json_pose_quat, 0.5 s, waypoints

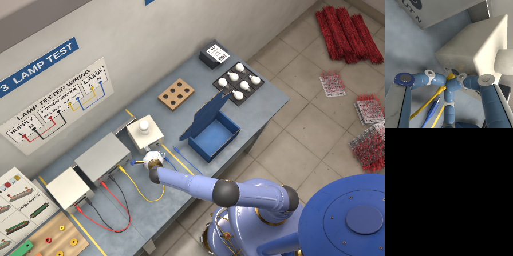R 581 338 42, 66 -19 -72, 32 -80 50, 5, tips 0 -14 132, 3 2 125, -12 7 131. Base. Camera 68 539 1437, 33 -29 -90, -54 -84 7
{"arm": {"position": [0.581, 0.338, 0.042], "rotation": [0.193, 0.894, 0.249, 0.317], "gripper": 0.005, "thumb": [0.000, -0.014, 0.132], "index": [0.003, 0.002, 0.125], "middle": [-0.012, 0.007, 0.131]}, "base": [0.000, 0.000, 0.000]}

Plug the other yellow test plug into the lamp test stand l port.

{"arm": {"position": [0.583, 0.337, 0.041], "rotation": [0.192, 0.894, 0.249, 0.318], "gripper": 0.000, "thumb": [0.000, -0.006, 0.127], "index": [0.001, 0.001, 0.125], "middle": [-0.003, 0.001, 0.124]}, "base": [0.000, -0.001, 0.000]}
